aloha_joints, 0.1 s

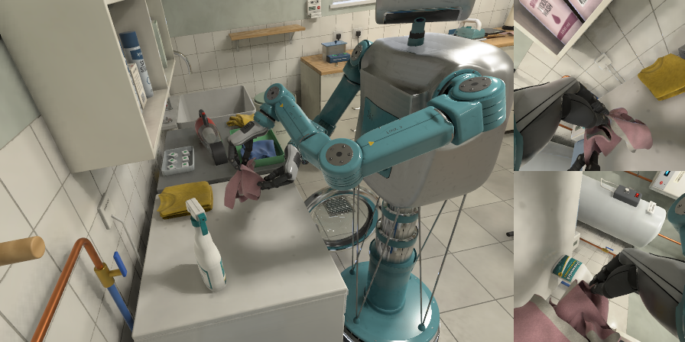R joints 32 12 -54 115 0 -53 -46, 492 55 1042, 93 0 -38, 0 100 0, 0, tips 13 42 125, 22 47 124, 4 48 126. L joints 74 2 -69 89 18 -106 79, 546 -11 1084, 17 4 -98, -95 -25 -18, 0, tips 12 -39 125, 21 -49 125, 4 -51 125. Torso joints 377. Base. Camera 584 782 1555, -9 -84 -53, -98 17 -10
[1.285, 0.041, -1.201, 1.559, 0.320, -1.842, 1.376, 0.00, 0.012, -0.039, 0.125, 0.021, -0.049, 0.125, 0.004, -0.051, 0.125, 0.554, 0.203, -0.945, 2.004, -0.006, -0.923, -0.802, 0.00, 0.013, 0.042, 0.125, 0.022, 0.047, 0.124, 0.004, 0.048, 0.126, 0.377, 0.000, 0.000, 0.000]

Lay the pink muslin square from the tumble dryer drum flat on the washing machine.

[1.285, 0.040, -1.201, 1.558, 0.320, -1.842, 1.376, 0.00, 0.016, -0.036, 0.123, 0.021, -0.061, 0.126, 0.004, -0.064, 0.125, 0.554, 0.203, -0.945, 2.004, -0.006, -0.923, -0.802, 0.00, 0.019, 0.075, 0.107, 0.018, 0.027, 0.114, 0.005, 0.035, 0.118, 0.377, 0.000, 0.000, 0.000]
